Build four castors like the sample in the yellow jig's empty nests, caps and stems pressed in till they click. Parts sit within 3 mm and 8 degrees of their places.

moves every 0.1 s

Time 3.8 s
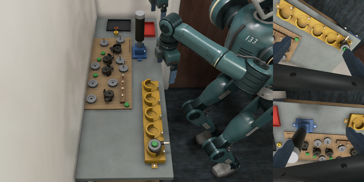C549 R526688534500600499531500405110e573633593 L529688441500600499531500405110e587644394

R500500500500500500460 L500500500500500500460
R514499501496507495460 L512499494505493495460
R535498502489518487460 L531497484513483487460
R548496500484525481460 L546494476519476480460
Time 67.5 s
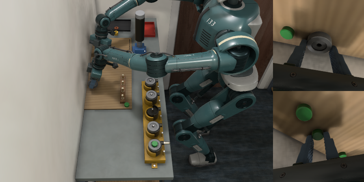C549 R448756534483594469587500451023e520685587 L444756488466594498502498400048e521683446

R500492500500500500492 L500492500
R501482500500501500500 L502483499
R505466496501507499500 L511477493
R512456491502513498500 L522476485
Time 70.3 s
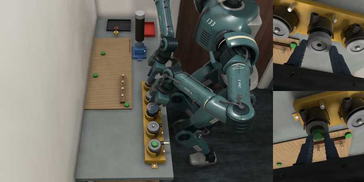C549 R516737480465594499502499400023e529646544 L518739436466594498502499400048e582675378

R500504500 L500513500
R500508500e496509499 L500514500
R500507500e496509500 L500510500
Re498505500
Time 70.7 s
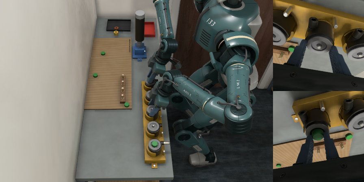C549 R516739480465594499502499400023e528648544 L518743436466594498502499400048e581676378

R500502500 L500501500
hold
R500500500500500500500
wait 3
R499500500500500500510
R499501500500500500509
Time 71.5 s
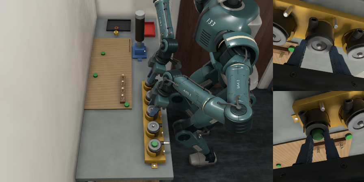C549 R516738479465594499502499400028e528648544 L518743436466594498502499400048e581676378

hold
R500500500
hold
R500496500500500495500
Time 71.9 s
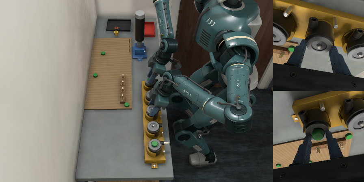C549 R516739480466594499502499400032e528649544 L518743436466594498502499400048e581676378

R500492500500500488500
R501494500501500479500
R503499500501500472481
R503501500500500478500
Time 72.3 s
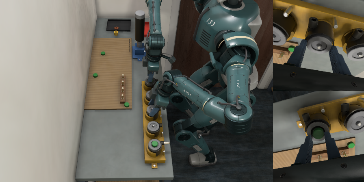C549 R517737480497600500501500400022e524656550 L518743436466594498502499400048e581676378

R502500500500500490500
R501500500500500498500
hold
R499505500
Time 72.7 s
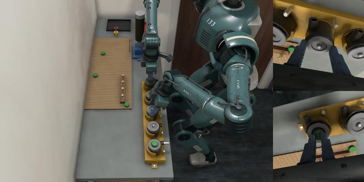C549 R517737480501600500501499400013e523659551 L518743436466594498502499400048e581676378

R500510500
R500512499
R500514500
R500517500
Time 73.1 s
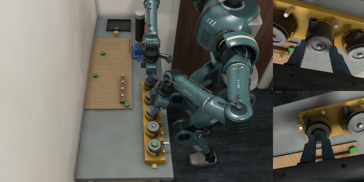C549 R517738480500600499501499400013e522660551 L518743436466594498502499400048e581676378

R500520500
R500520500
hold
hold
L499501499500500499510
